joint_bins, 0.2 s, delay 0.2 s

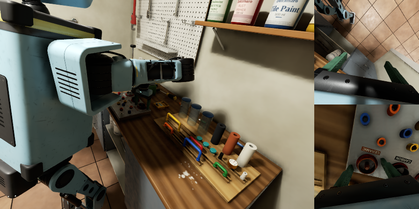R joints 102 36 -112 102 -95 68 -110, 445 -176 43, 0 0 -100, 6 100 0, 80. L joints -12 69 42 134 87 -115 32, 254 447 200, 0 -1 -100, 0 100 -1, 110. Torso joints 499. Base. Camera -287 -562 538, 81 31 -50, 42 -90 12

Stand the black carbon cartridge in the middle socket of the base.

135 135 132 134 133 135 128 186 128 128 128 128 128 128 128 255 128 128 128 128
